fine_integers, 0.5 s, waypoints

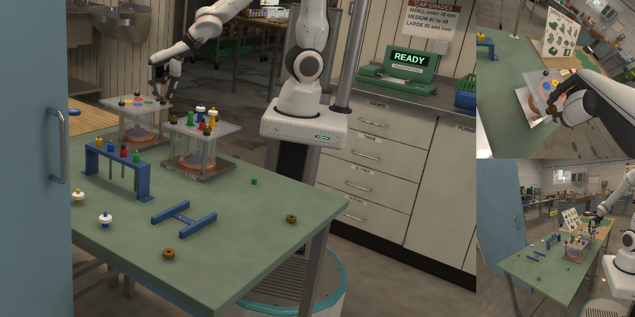R 224 -452 176, -1 -1 -100, 18 -98 1, 0, tips 5 50 177, 37 80 179, 10 63 99, -14 58 88, -31 58 79. Base. Camera 1745 92 611, -92 -16 -37, -21 97 11
22437,-45222,17588,31226,2798,-115,27,548,5000,17663,3722,8004,17851,969,6310,9914,-1417,5841,8829,-3076,5817,7944,0,0,0

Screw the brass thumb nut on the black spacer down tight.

22421,-45232,17581,31305,2779,-209,0,2239,5212,17459,2443,7821,17652,968,6302,9916,-1426,5833,8747,-3100,5824,7856,-16,-6,1
